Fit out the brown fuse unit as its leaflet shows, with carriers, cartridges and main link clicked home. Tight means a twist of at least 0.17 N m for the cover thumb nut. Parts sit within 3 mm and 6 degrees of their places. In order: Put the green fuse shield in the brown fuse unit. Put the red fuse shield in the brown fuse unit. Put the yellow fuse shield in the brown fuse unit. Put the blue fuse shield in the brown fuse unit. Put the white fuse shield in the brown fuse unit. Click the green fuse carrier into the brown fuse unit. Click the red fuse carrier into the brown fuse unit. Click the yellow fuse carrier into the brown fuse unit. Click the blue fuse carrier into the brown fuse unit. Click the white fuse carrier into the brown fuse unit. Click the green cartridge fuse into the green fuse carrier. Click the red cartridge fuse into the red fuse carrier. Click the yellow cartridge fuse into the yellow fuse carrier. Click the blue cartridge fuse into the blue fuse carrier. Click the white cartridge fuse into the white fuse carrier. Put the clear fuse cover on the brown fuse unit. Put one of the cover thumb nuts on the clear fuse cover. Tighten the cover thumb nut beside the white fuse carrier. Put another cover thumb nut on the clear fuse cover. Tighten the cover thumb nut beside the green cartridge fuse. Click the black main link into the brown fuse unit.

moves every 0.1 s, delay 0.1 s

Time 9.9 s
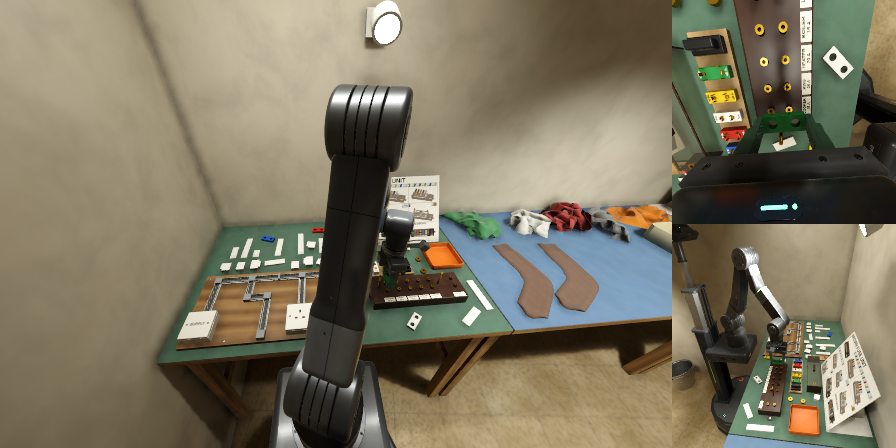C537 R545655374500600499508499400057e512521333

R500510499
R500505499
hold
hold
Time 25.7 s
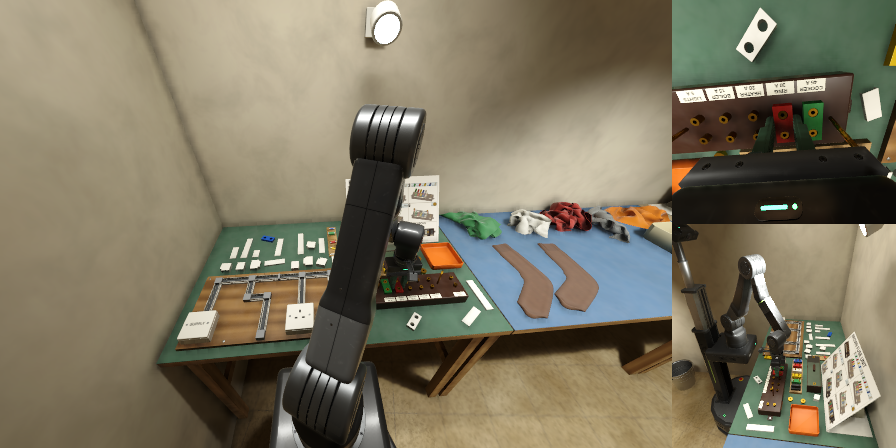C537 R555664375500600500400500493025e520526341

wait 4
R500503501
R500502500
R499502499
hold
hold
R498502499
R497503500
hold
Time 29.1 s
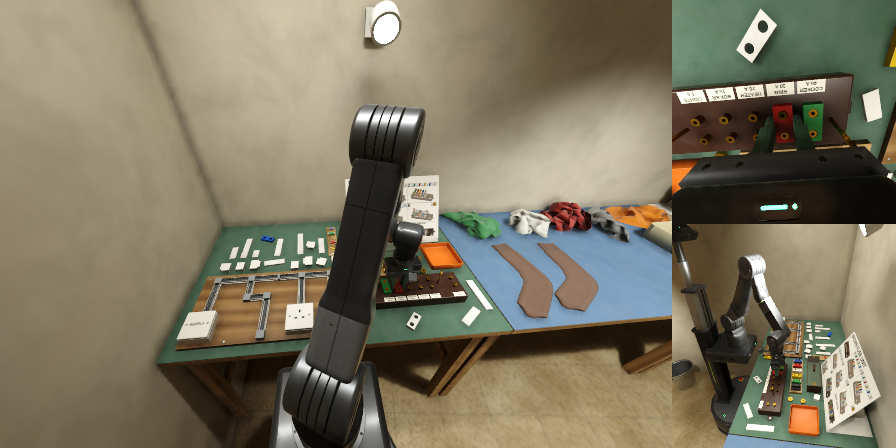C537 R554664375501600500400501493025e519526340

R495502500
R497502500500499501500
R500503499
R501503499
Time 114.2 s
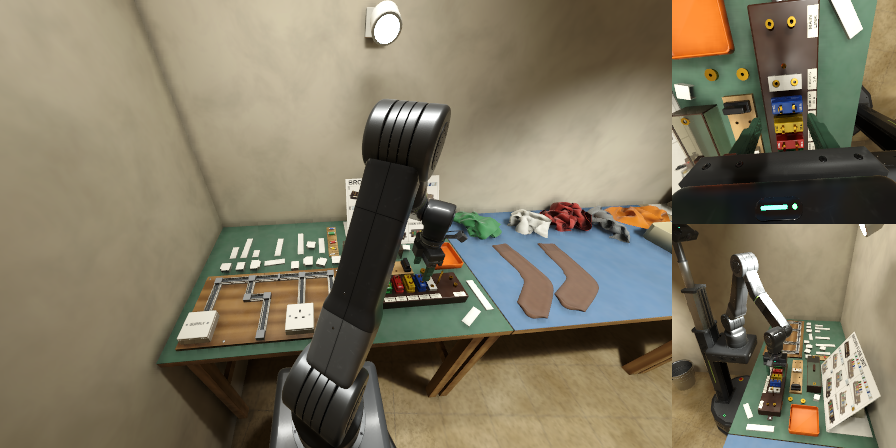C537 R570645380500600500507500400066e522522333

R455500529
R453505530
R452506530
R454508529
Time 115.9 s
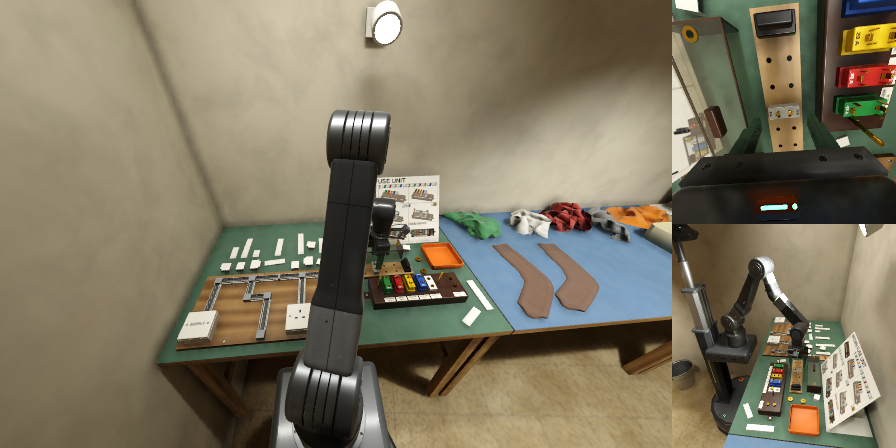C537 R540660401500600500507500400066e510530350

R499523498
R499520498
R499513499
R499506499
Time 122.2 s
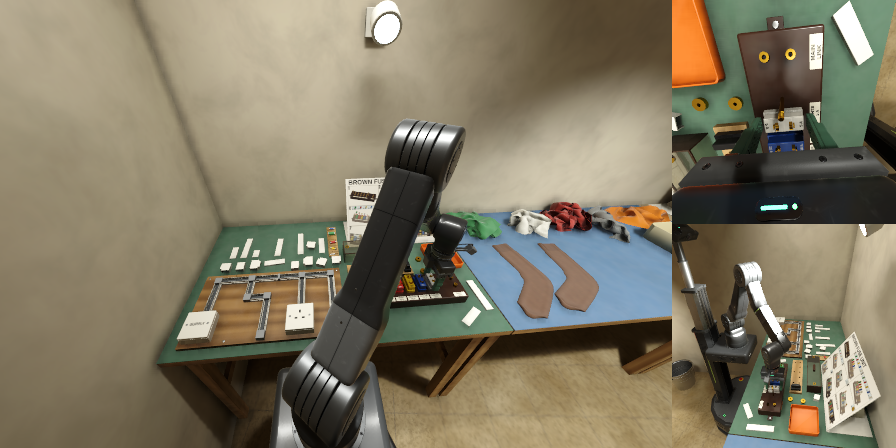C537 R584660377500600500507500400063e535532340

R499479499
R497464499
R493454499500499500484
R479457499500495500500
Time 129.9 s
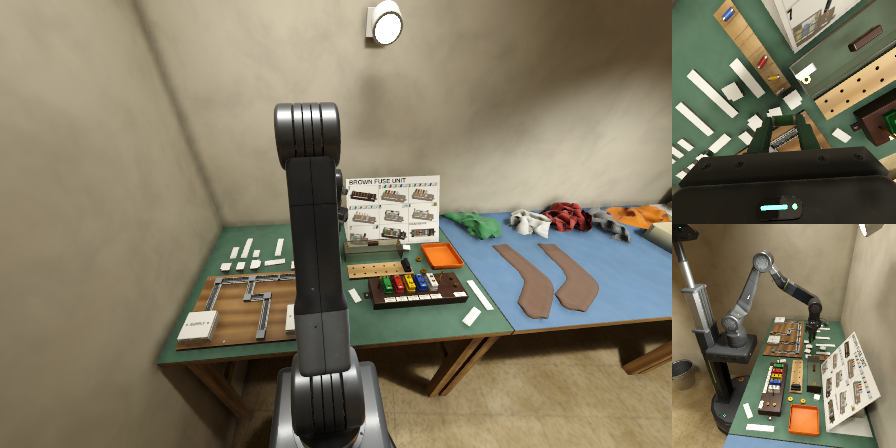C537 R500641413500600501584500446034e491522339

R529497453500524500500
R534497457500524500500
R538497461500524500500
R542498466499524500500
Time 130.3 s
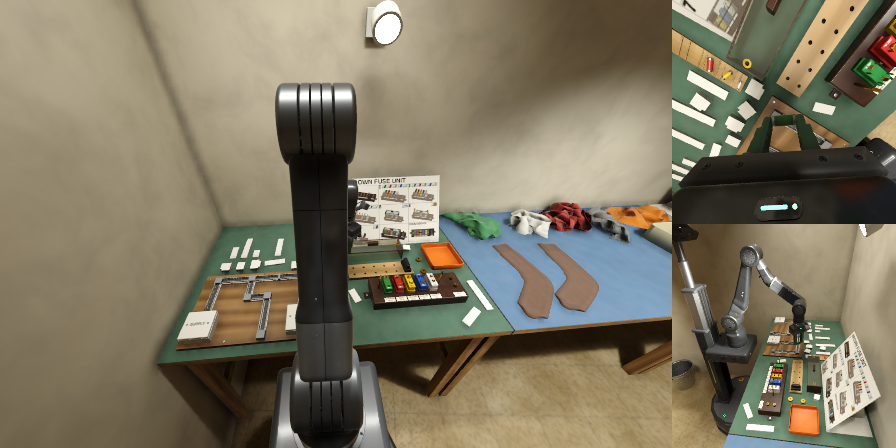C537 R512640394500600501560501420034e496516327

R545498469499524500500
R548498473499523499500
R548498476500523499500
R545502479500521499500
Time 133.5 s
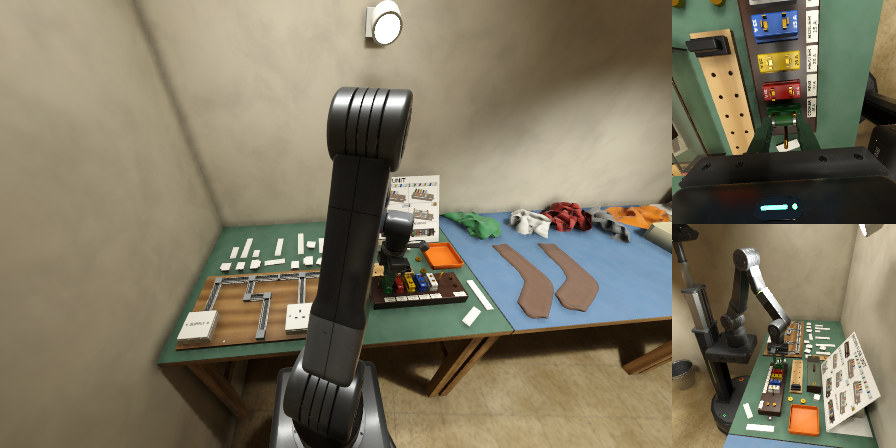C537 R545653374500600500507500400034e512519331

R500498500500500500508
hold
hold
R499499499
hold
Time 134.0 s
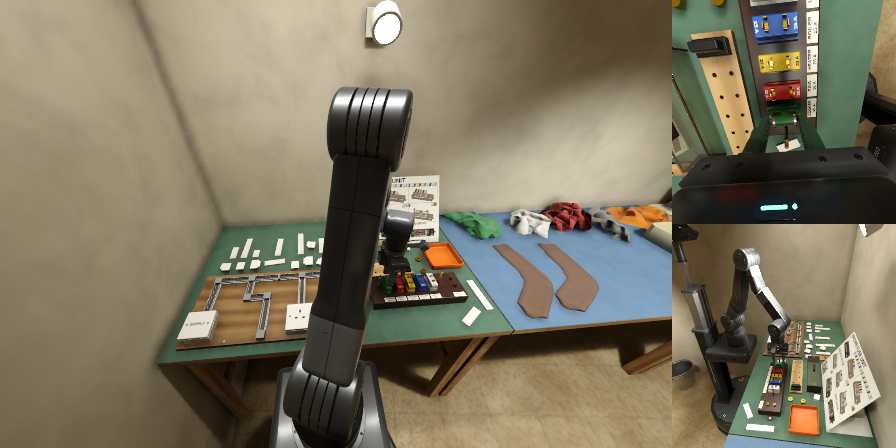C537 R545653375500600500507500400042e512519331

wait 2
R499490499
R498479501
R493467508500502500500
R487463518500506500500
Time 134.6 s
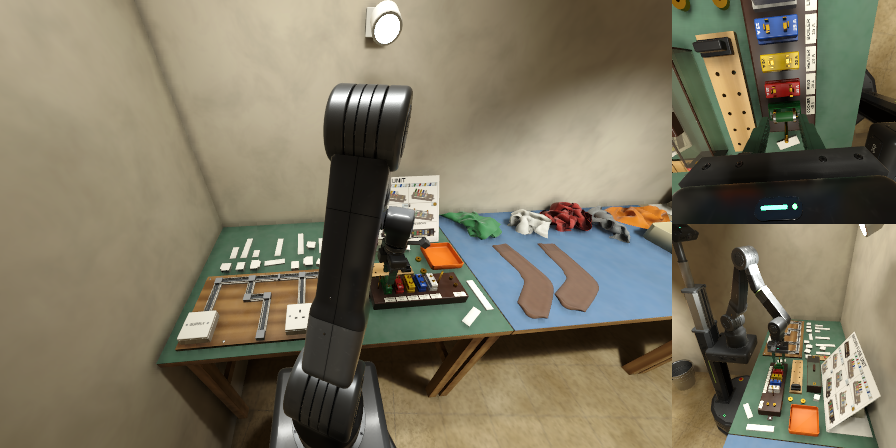C537 R545647375500600500507500400042e509517326

R478474530500515500500
R470490540500523500500
R466503545500527500500
R466508546500528500500
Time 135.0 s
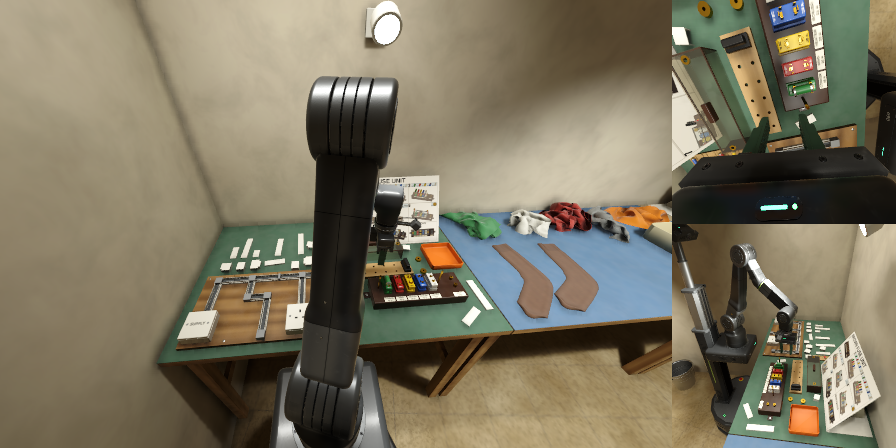C537 R535638390500600500482500402042e504518330

R467509546500529500500
R467509546501529500500
R467509545501528500500
R467509545501528501500
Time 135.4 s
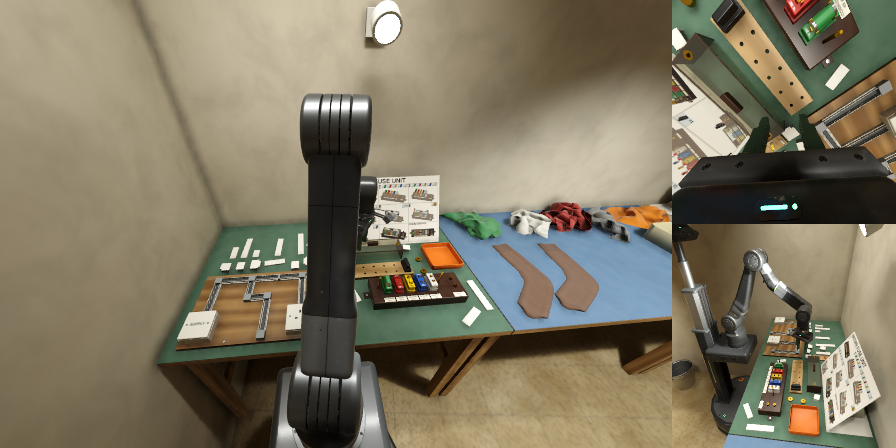C537 R521642410501600500443500418042e498525344

R467509545501529501500
R467509545501529500500
R468511544500528500500
R470515541500526501500
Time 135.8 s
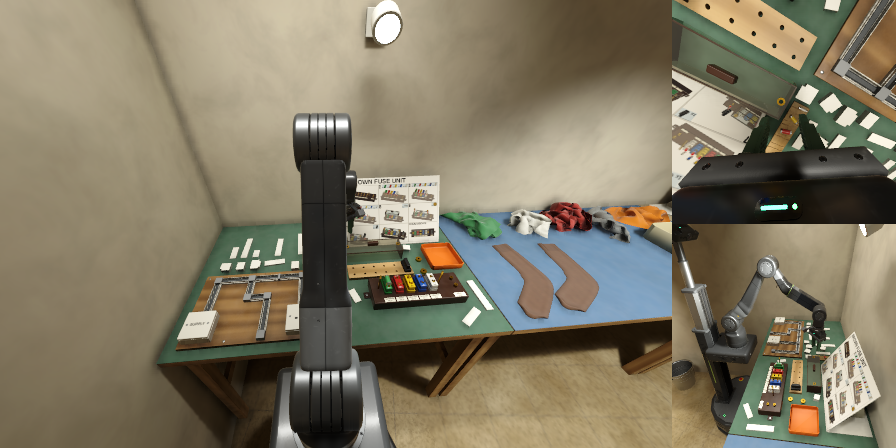C537 R507646430501600500414500448042e492535357

R477525531501519501500
R486533518501510500500
R494530508
R498520502
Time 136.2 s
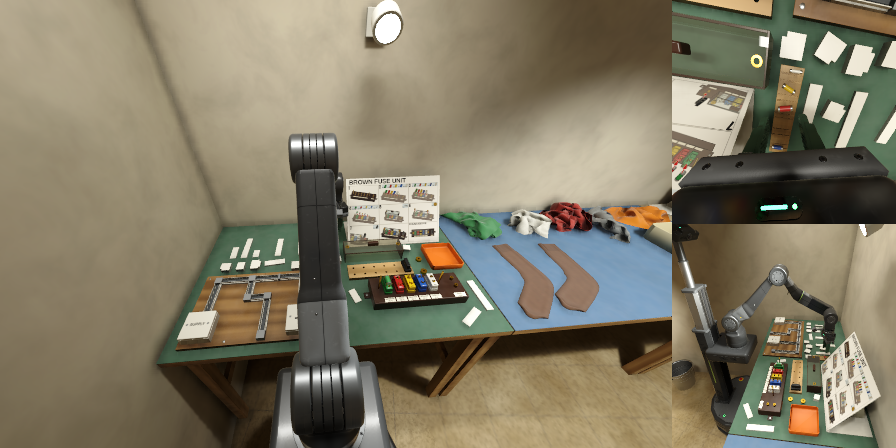C537 R499658441500600499405500470042e489546367

R500510499
R501505498
hold
hold
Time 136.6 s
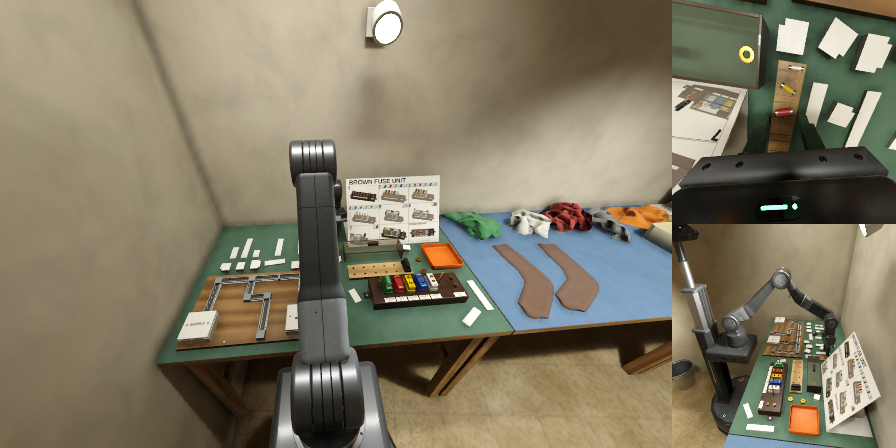C537 R499662442500600500405500470042e488547369

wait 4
R500499498
hold
hold
hold
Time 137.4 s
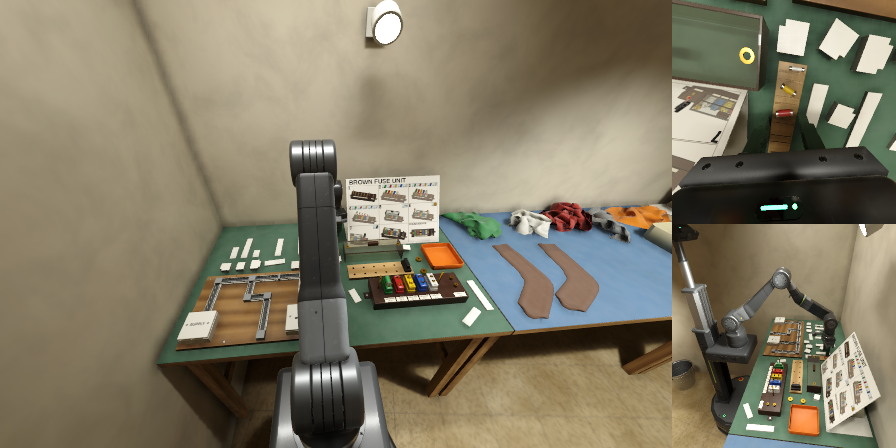C537 R499662441500600500405500470042e488547369

R500507499
R500514498
R500516497
R500512498
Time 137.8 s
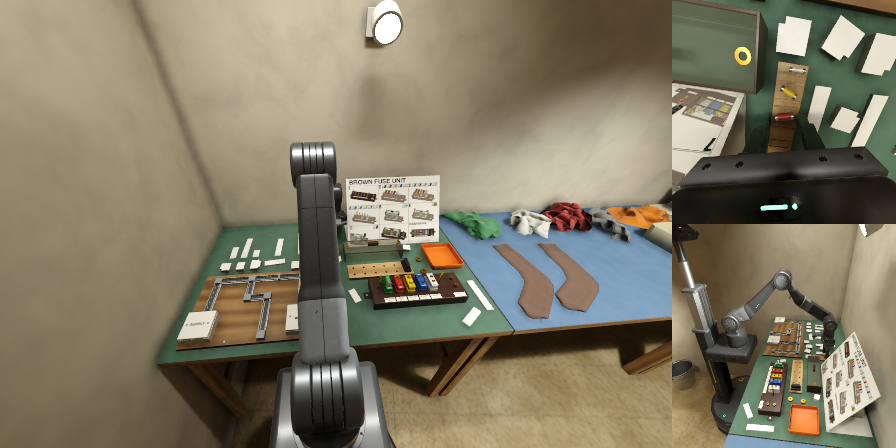C537 R499667441500600500405500470042e488549370

R500508499
R500504499
hold
hold
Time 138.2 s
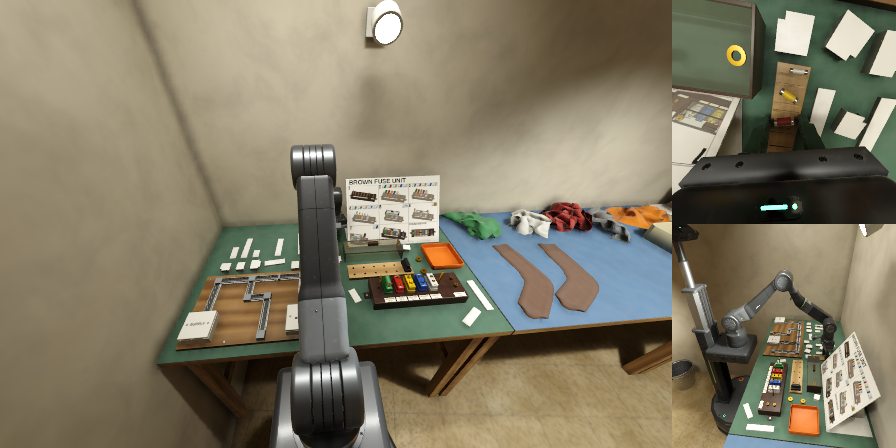C537 R499670441500600500405500470042e488550371

R500499499500500500483
hold
hold
hold
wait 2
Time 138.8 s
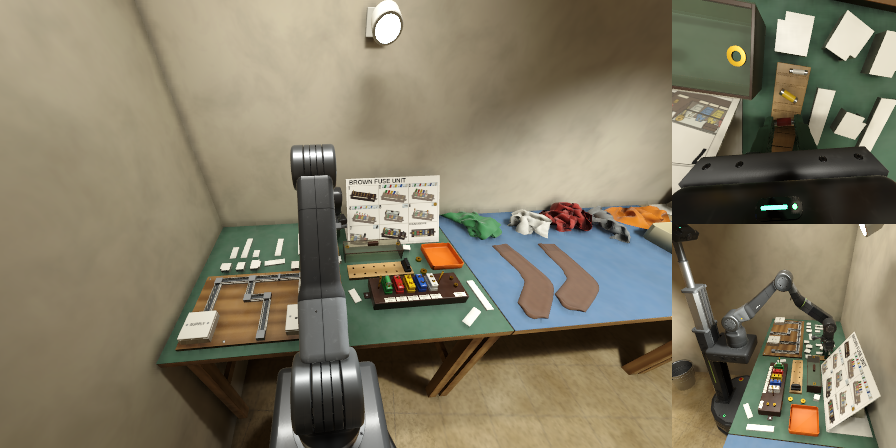C537 R499670441500600500405500470028e488550371

hold
R500499499501500500496
hold
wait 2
R500490499
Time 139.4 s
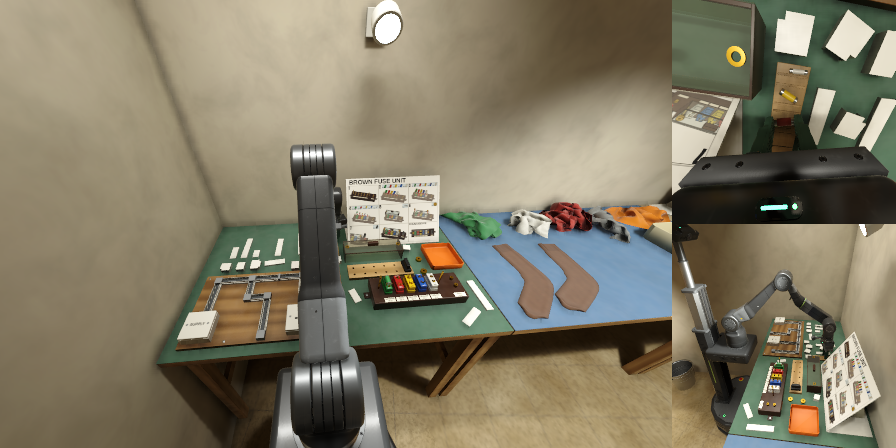C537 R499670441500600500405500470028e488550371

R501478499
R502462497
R505451494
R510446488
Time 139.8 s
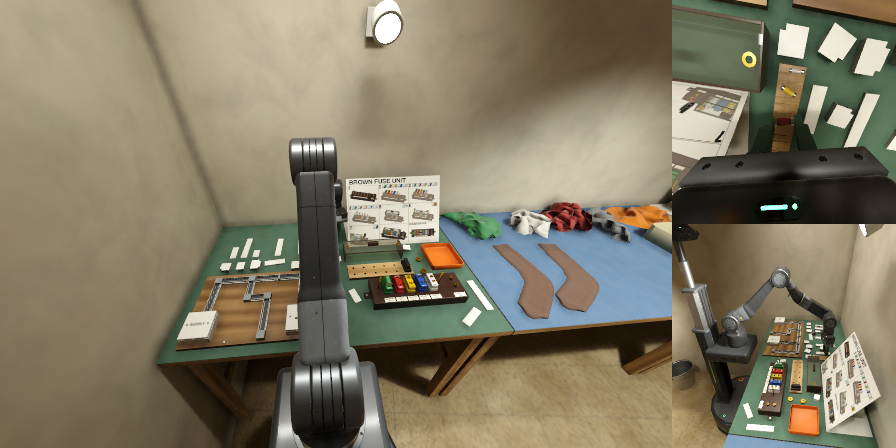C537 R500655440500600501405500470028e489542365

R515448482499499500500
R521455475499493500500
R527463469500485500500
R532473463500478500500
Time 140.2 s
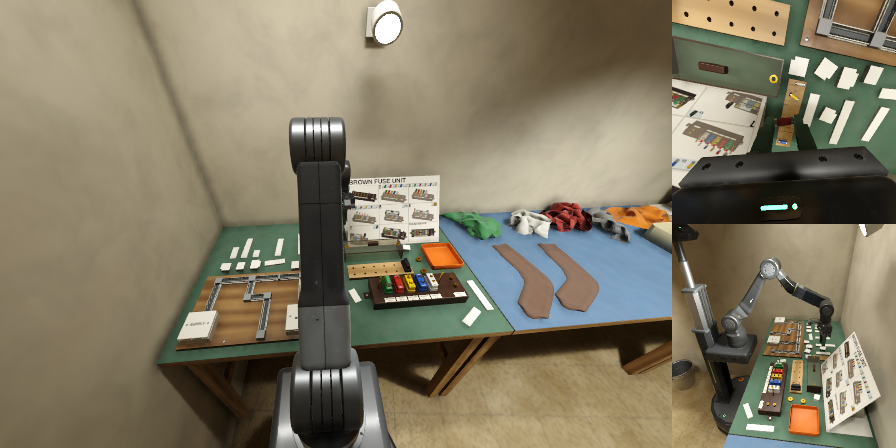C537 R508636430500600501409500459028e494530351

R535482459499474500500
R537492458499472500500
R538498457500472500500
R538502457500472499500
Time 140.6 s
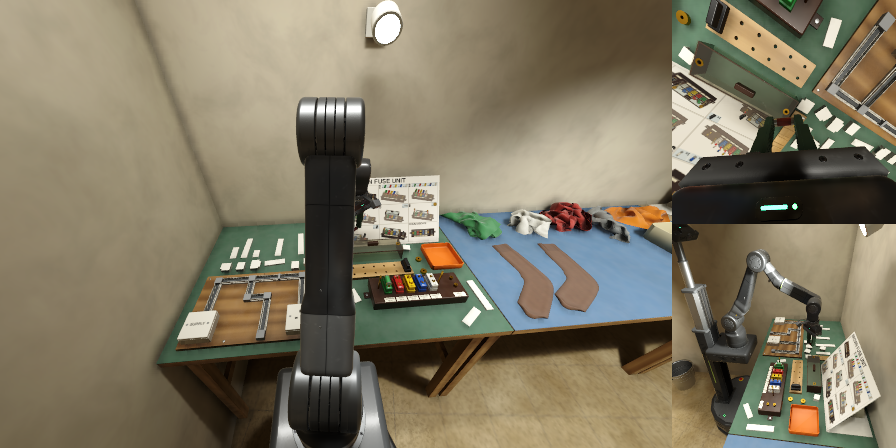C537 R524632412499600500432500427028e500522338

R537504456500472499500
R537505457500472500500
R537505457499471500500
R537505457499471499500
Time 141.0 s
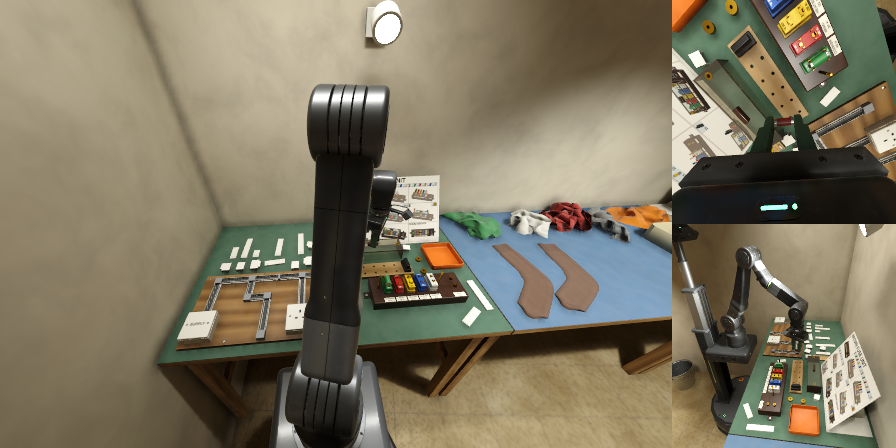C537 R539634394499600500467500405028e506518329

R536506457500472499500
R534513460500475500500
R529522466500479500500
R518529479499488499500
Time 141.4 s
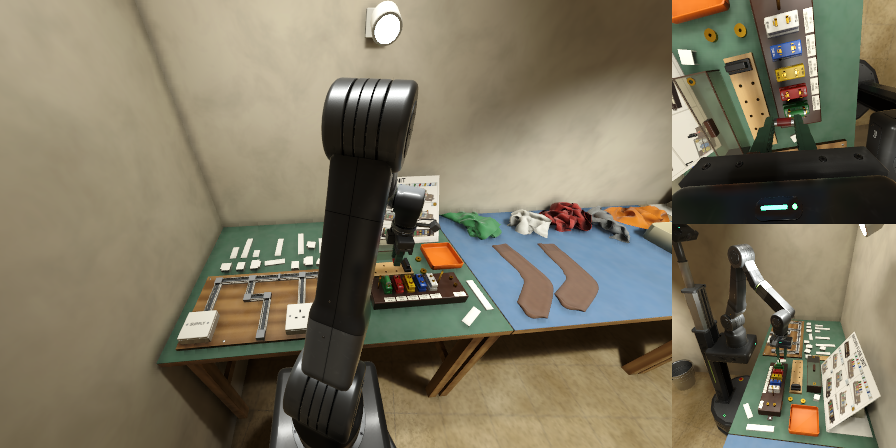C537 R553640377499600501503501400028e512517325

R507530491
R501521498
R499510499501500500500
hold
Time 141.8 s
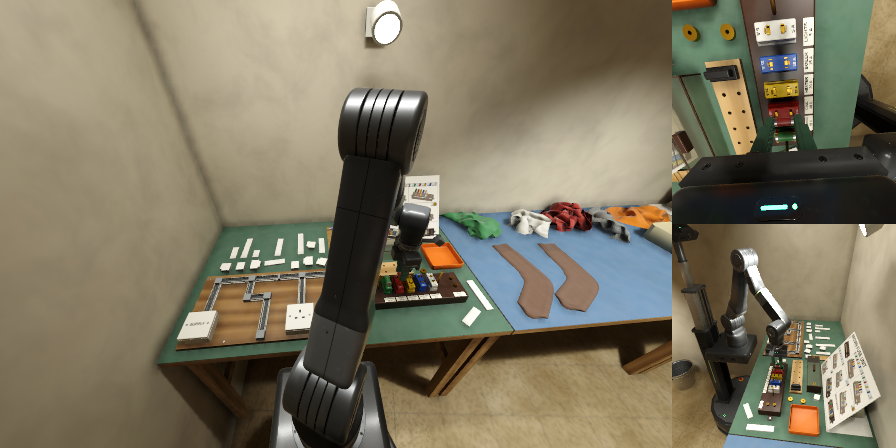C537 R555649375500600500507500400028e516520330

R499500499
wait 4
R499499500
hold
hold
hold
R499503499
R500507499500500500490
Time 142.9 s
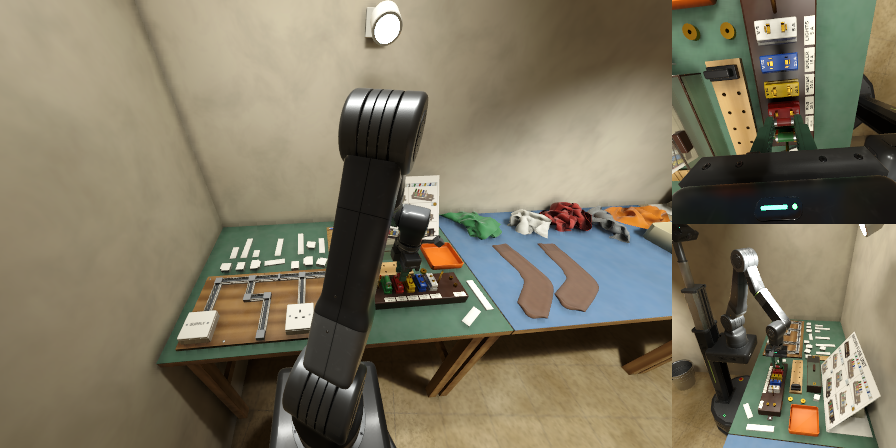C537 R555649375500600500507500400028e516520330

R500507500
R500505500
R499504500
R499504499
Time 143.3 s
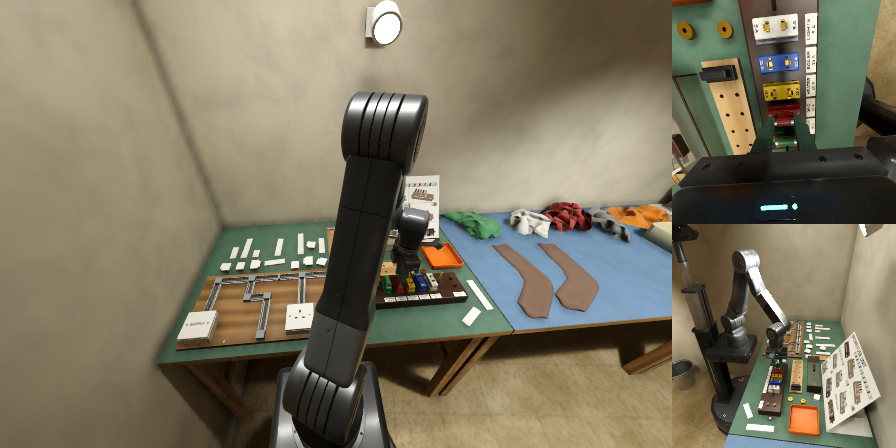C537 R555652375500600500507500400028e517521332

R499506499
R499508499
R499508499
hold
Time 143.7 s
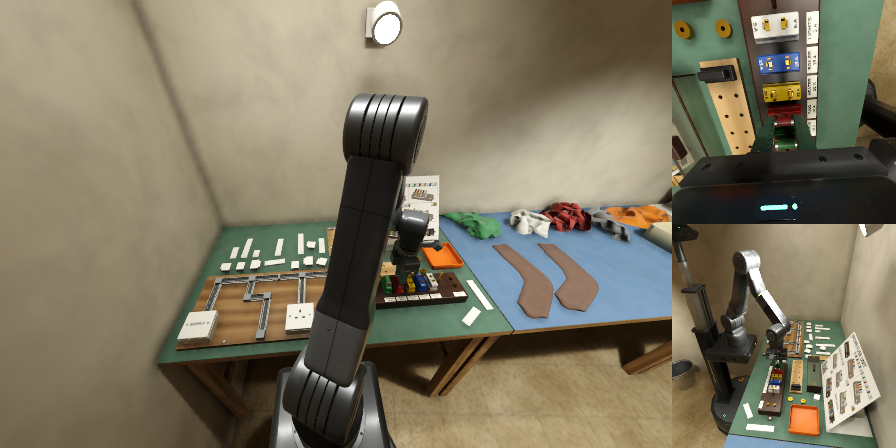C537 R556654375500600500507500400028e517522334

R499503499
R499500499
R499499499
hold
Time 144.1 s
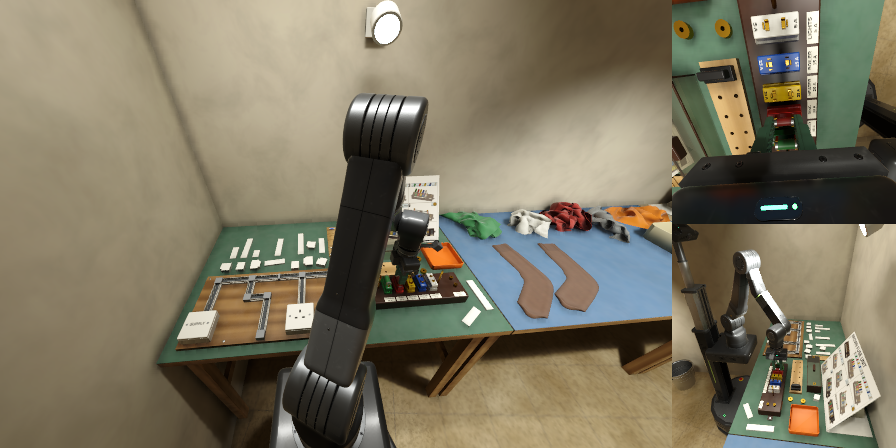C537 R555654375500600500507500400028e517522333

hold
R499499499500500500510
R499498499500500500508
hold
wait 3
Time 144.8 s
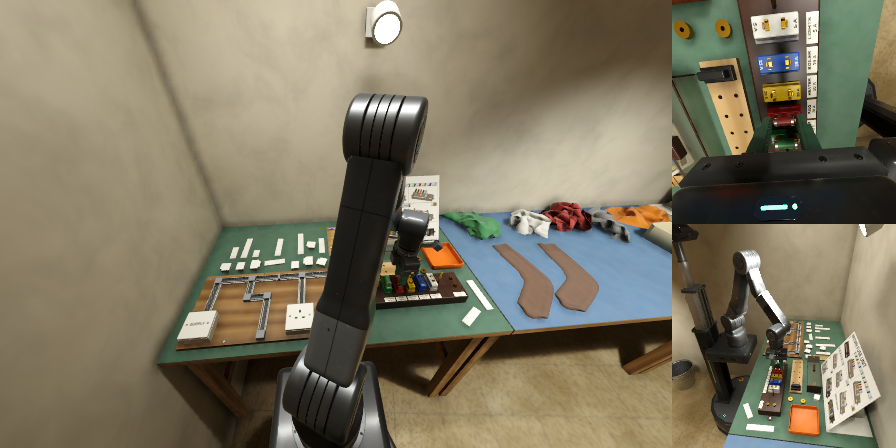C537 R555653375500600500507500400036e517521333

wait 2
R499491500
R498482501500499500503
R491474508500497500500
R482474516500493500500
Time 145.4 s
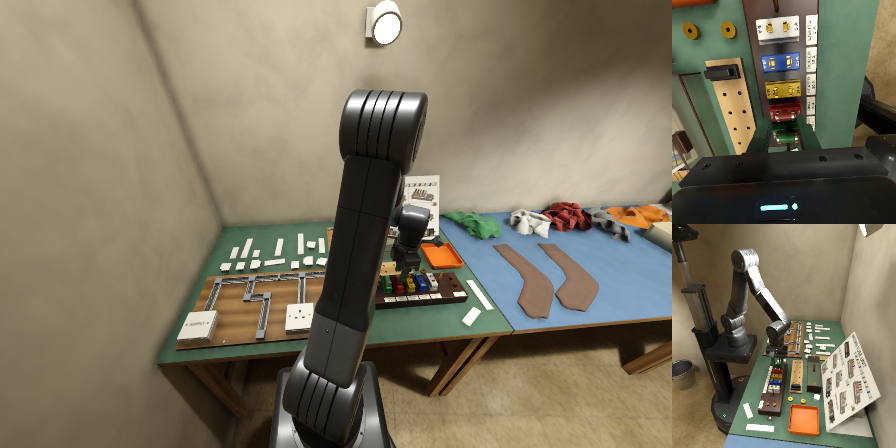C537 R554647377500600500509500400036e514519329

R471485526500486500500
R464498533500480500500
R460506537500477500500
R460507537500477500500
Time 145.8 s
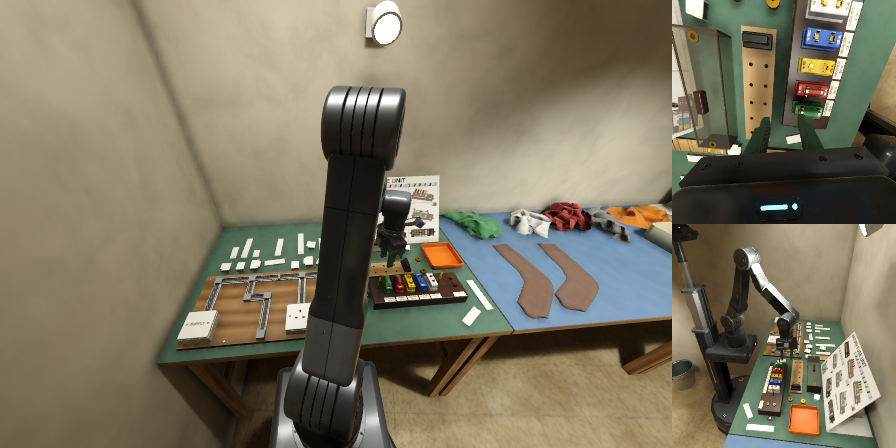C537 R540644390500600500535500406039e508520333

R460507537500477500500
R461507537500477500500
R461507536501477501500
R461507536501477501500
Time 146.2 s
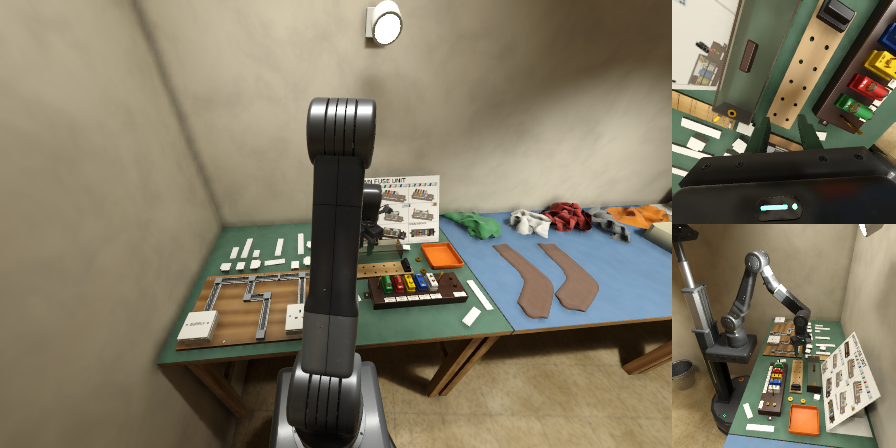C537 R524647407500600500564500423039e501525344

R461507536500477500500
R461507537500477500500
R461508536501477501500
R463509534501478501500
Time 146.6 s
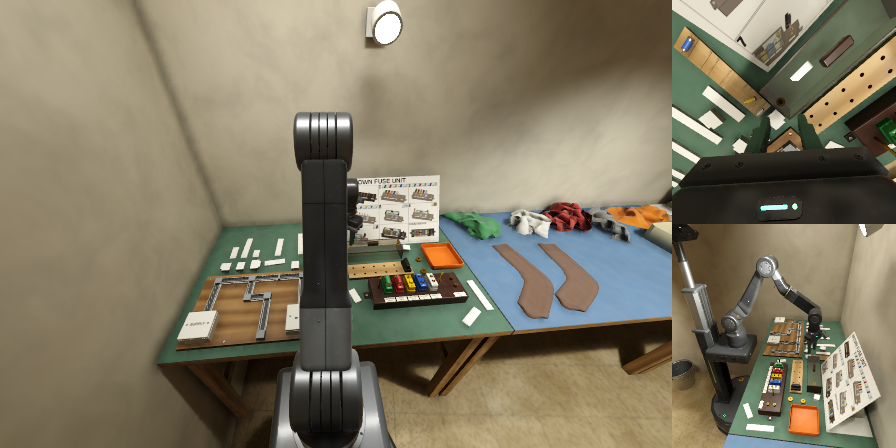C537 R508651423500600500586500450039e493532354

R472517525500485500500
R483524515500492500500
R493523507
R498516502501499500500
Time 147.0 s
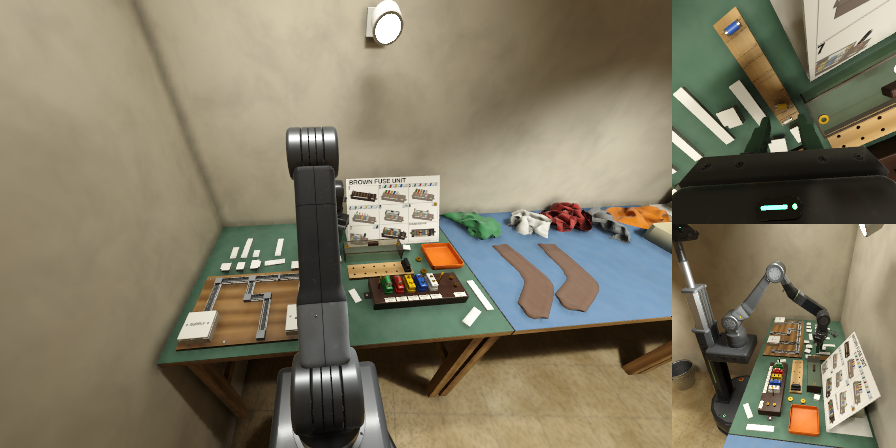C537 R499660431500600499593500464039e489540362

R500509499
R501504498
hold
hold
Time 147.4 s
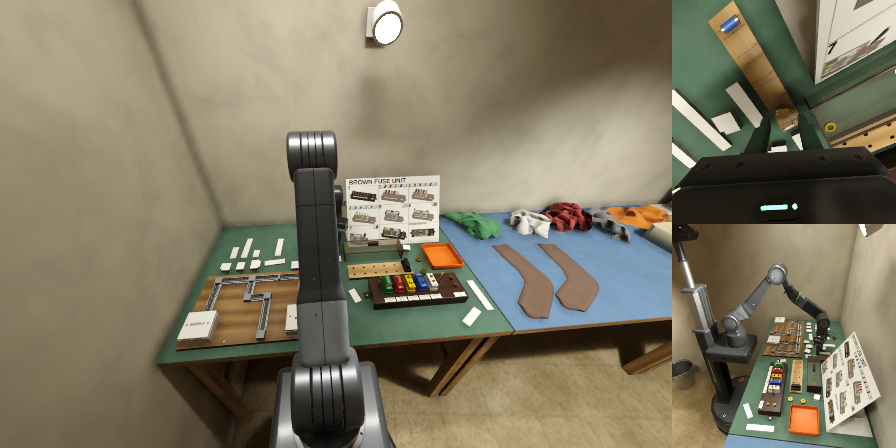C537 R499662431500600500593500464039e489541363

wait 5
R500507500500498500500
R500515501500496500500
R500517501500496500500
R500514500
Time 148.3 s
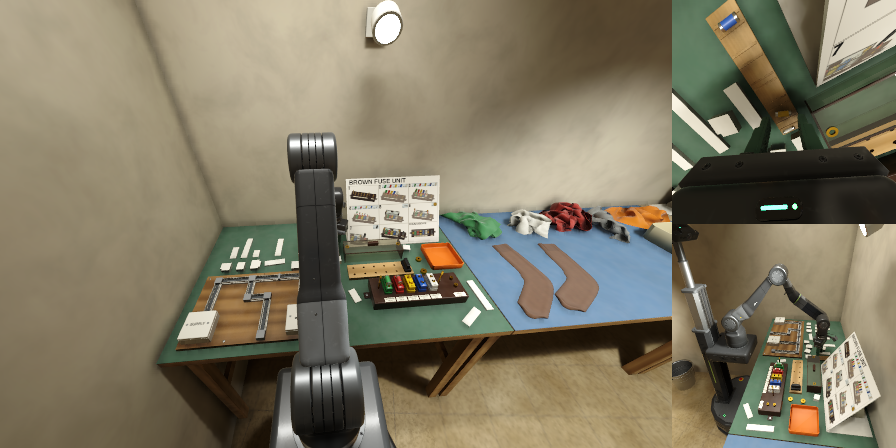C537 R500667432500600500594500467039e488544366

R500508500
R500504499
R500501499
hold
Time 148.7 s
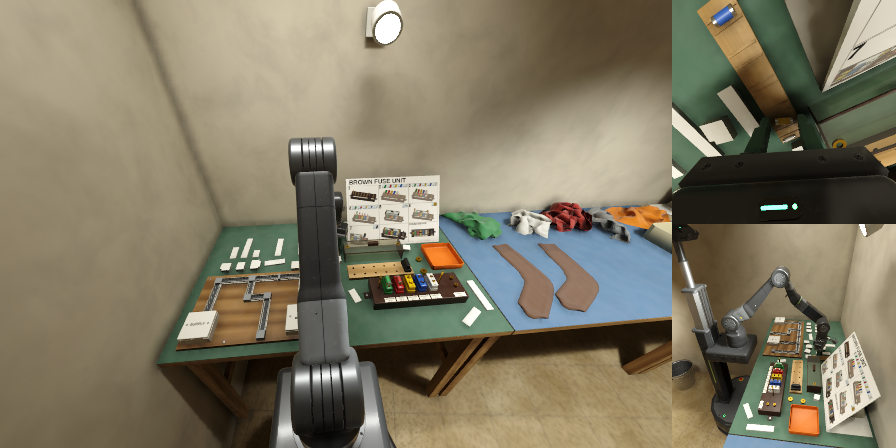C537 R500670432500600500595500468039e488545367

R500499499500500500483
hold
hold
hold
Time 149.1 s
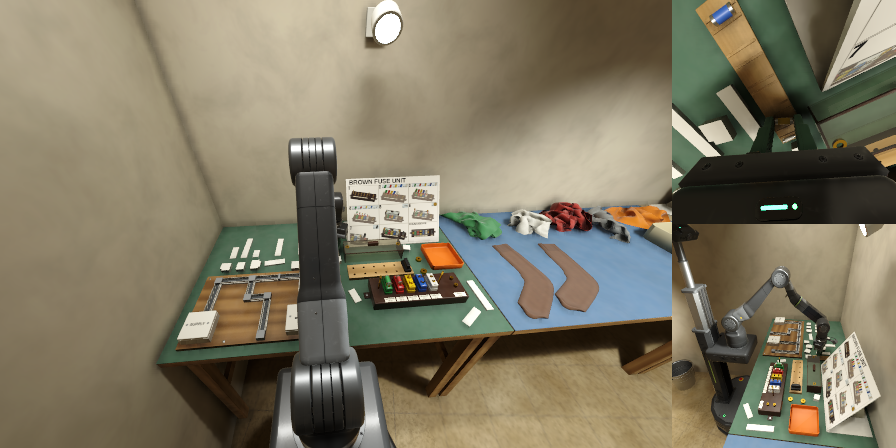C537 R499670432500600500595500468025e488545367

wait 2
R500490499500500500496
R501479499
R503465497
R507454494
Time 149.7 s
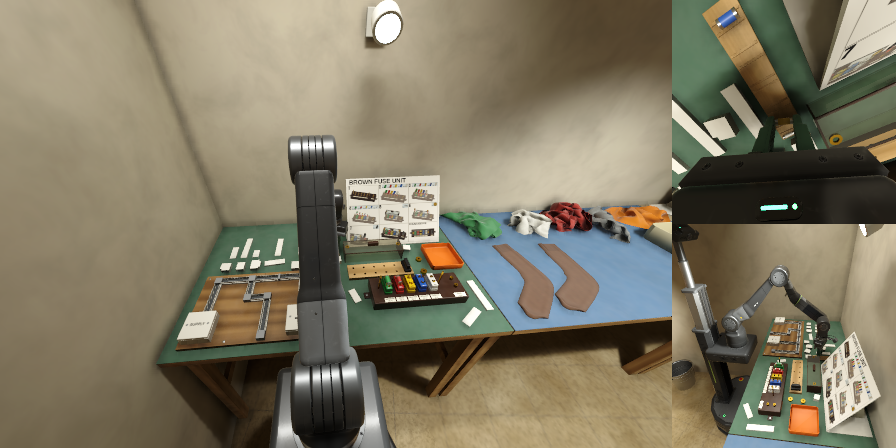C537 R500664432500600500595500468025e489541363

R514450488
R521453482500502500500
R528462476500511500500
R534470471500519500500
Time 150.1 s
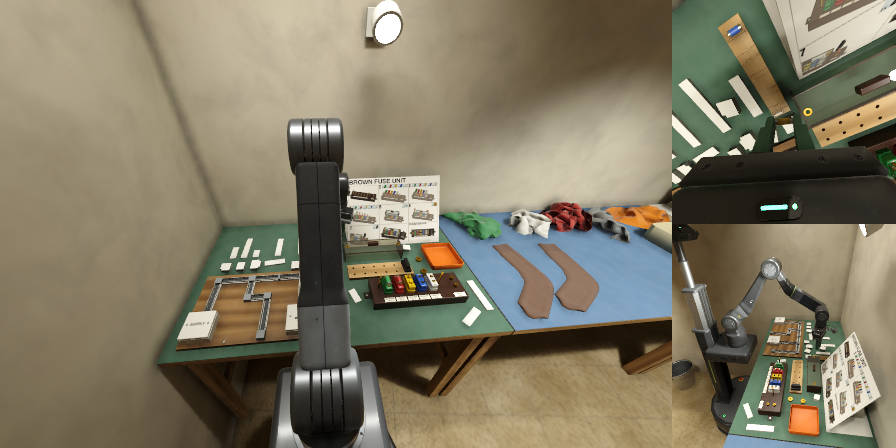C537 R507644426500600500594500465025e494530350

R539481467500523500500
R541489465500524500500
R542495464499524500500
R542498464499524500500
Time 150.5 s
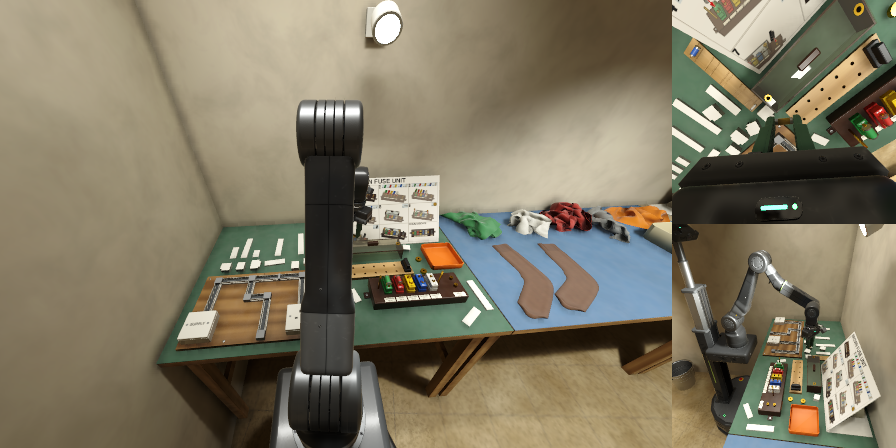C537 R523637412500600500577501436025e501523340

R542500464500523500500
R542499464500523499500
R542499464500524499500
R542499464500524500500
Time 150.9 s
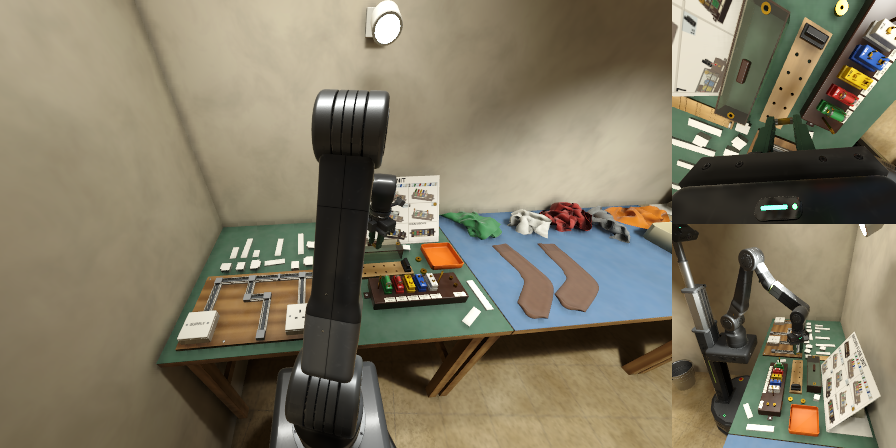C537 R541637397500600500550500413025e508519332

R542500464500523500500
R541501465499523499500
R537510468499520499500
R530520474500515500500
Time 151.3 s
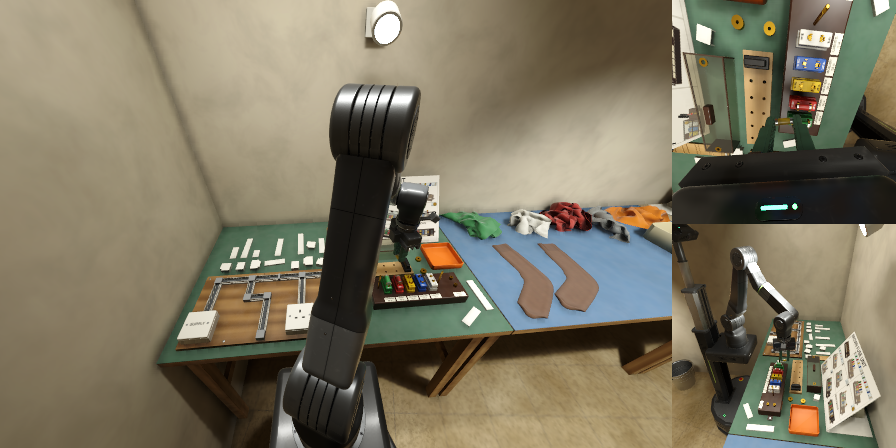C537 R558638382500600500518500402025e515519327

R518527484500508500500
R507527493500503499500
R501519498
R499509499
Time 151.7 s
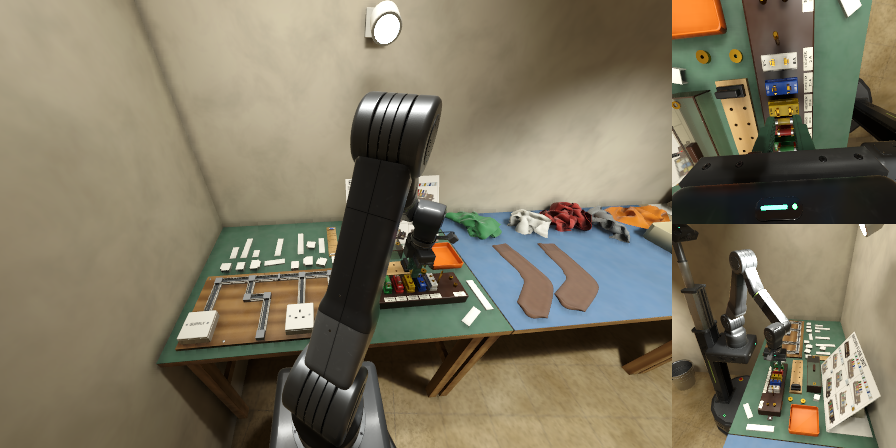C537 R565649376500600500507500400025e521522332

hold
hold
hold
hold
